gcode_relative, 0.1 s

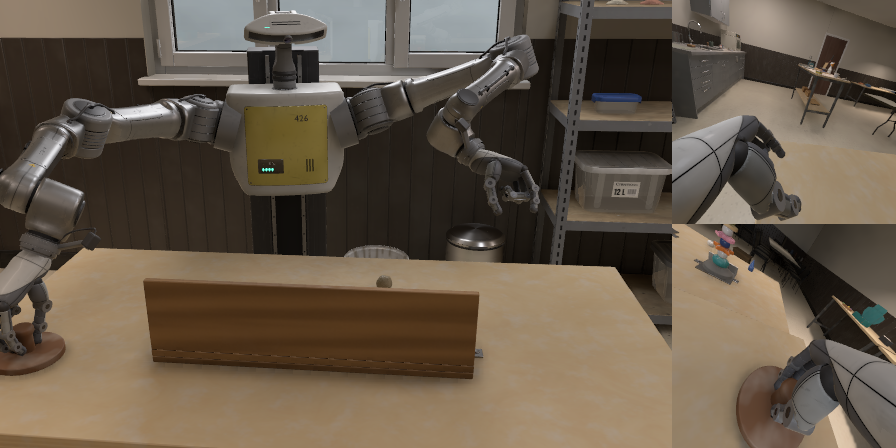R 840 -454 28, 1 -1 -100, 79 -62 1, 19, tips 15 31 134, 26 66 135, 7 68 135, -11 47 60. L 585 464 139, 73 1 -68, 2 -100 0, 38, tips 12 -14 134, 16 -88 135, 6 -47 80, -11 -43 71. Base. Camera 1836 -20 601, -93 8 -36, 9 100 -1

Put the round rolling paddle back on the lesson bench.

T1 G91 G1 X0.3 Y0.1 Z0.8 A0.2 B0.0 C-0.3 S20.0
T1 M100 (thumb) 0.5 -1.6 0.0
T1 M100 (index) 0.1 1.0 0.0
T1 M100 (middle) 0.3 1.1 0.1
T2 G91 G1 X0.9 Y-19.6 Z-6.7 A0.0 B-0.2 C-2.6 S42.8
